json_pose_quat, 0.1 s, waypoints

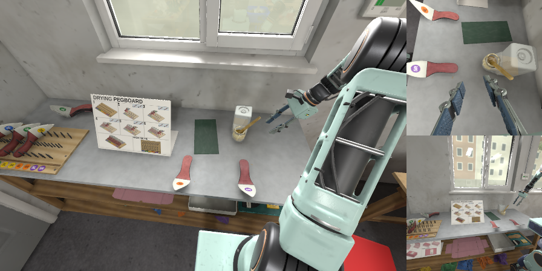R 562 -118 223, 11 44 -89, 95 22 22, 46. Base. Head 6 49. Camera -3 143 763, 66 7 -75, 10 -99 0
{"arm": {"position": [0.562, -0.118, 0.223], "rotation": [0.095, -0.587, -0.775, -0.215], "gripper": 0.046}, "base": [0.000, 0.000, 0.000], "head": [0.101, 0.852]}

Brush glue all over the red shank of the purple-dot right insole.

{"arm": {"position": [0.595, -0.111, 0.222], "rotation": [0.083, -0.610, -0.770, -0.170]}, "head": [0.098, 0.850]}
